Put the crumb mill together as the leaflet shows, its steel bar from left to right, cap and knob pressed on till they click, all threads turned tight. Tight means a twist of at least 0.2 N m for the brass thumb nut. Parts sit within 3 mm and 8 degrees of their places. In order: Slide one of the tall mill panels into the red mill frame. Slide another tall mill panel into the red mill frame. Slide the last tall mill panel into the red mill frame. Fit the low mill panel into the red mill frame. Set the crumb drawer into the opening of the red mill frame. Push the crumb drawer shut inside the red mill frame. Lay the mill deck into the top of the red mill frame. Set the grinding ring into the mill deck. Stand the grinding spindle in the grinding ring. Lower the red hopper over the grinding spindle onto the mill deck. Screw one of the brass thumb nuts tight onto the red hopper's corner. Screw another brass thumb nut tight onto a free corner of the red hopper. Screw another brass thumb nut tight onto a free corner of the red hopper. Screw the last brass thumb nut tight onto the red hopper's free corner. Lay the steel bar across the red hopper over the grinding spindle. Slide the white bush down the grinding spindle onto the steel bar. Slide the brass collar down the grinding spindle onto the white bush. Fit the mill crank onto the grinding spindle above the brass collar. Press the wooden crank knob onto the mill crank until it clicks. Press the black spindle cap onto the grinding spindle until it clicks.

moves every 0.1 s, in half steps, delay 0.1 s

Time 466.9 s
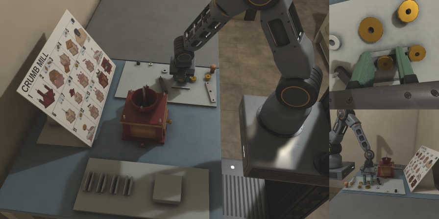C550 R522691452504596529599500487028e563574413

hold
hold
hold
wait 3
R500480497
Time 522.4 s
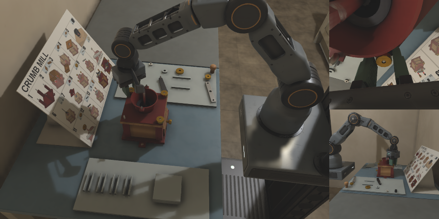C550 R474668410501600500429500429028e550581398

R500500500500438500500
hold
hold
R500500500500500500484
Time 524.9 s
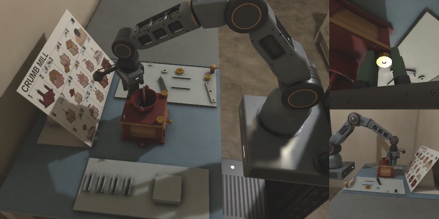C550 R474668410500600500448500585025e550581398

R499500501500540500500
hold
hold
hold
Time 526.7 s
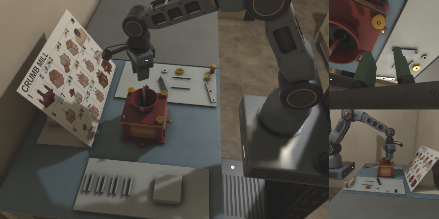C550 R488653418500600500450500586033e566570400

R594522553500460500500
R594526553500460500500
R594528553501460499500
R594528553501460499500
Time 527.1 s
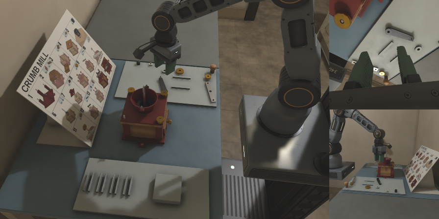C550 R508658430500600500426500567042e578565401

R594526553500460497500
R594526553499460499500
R591528552500460500500
R591530552501460499500
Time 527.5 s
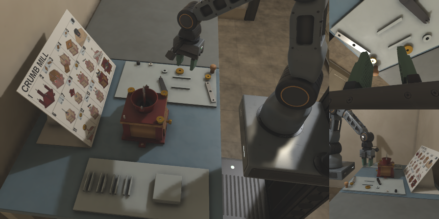C550 R531665443500600499408500539042e585563403

R588538549501462499500
R580552546501466499500
R559558535501474499500
R533554521500486500500
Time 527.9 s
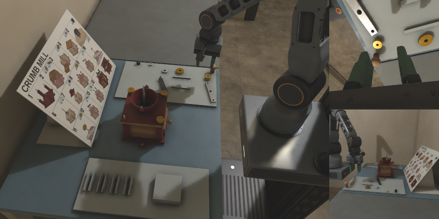C550 R546673451500600499401500517042e587564408

R512538508500494500500
R504518502
R500504500
hold
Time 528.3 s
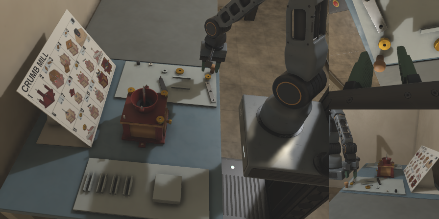C550 R549680453500600499401500513042e585565411

hold
hold
R499512501
R500528503
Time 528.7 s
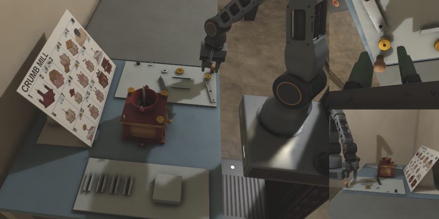C550 R549680453500600499401500513042e584565412

R500542503
R500548500
R500542500
R500532500
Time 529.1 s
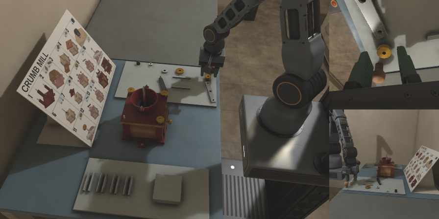C550 R549689453500600499401500513042e579569418

R500518500
hold
hold
R500498500500500500460
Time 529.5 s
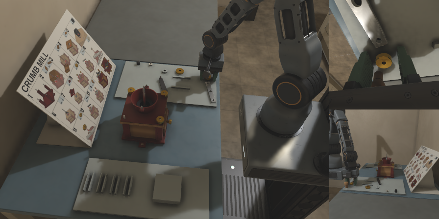C550 R549692453500600499401500513042e578570419

R500500500500500500460
R500500500500500500460
hold
hold
R500500500500500500464
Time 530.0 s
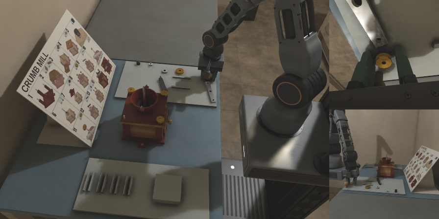C550 R549692453500600499401500513027e578570419

hold
hold
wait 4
R499478499
R492454494500504500500
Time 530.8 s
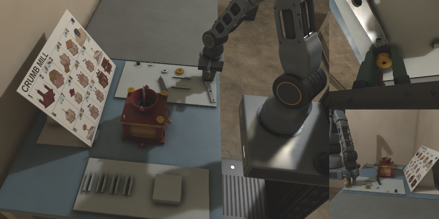C550 R549692453500600499401500513024e579569418

R476434476500514500500
R455424460500526500500
R439428445500534500500
R429438437500538500500
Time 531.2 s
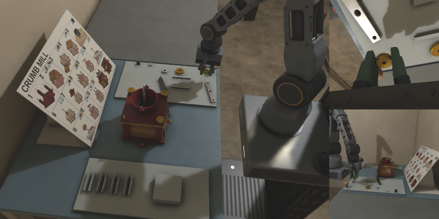C550 R542677447500600500403500526024e584564406

R424446434500542500500
R424450431499542501500
R423450430499542501500
R421450431499544501500
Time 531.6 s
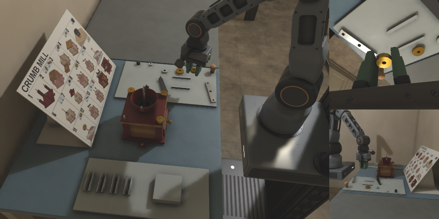C550 R526666433500600500416500554024e585563399

R422450433499544501500
R422450433500542500500
R421450431500542500500
R421450431499544501500
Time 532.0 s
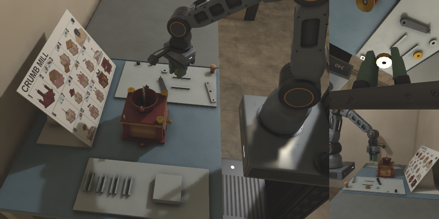C550 R510655418501600501437500578024e580564396

R423450430499544501500
R424450431499542501500
R422450433499542501500
R422454433500542500500
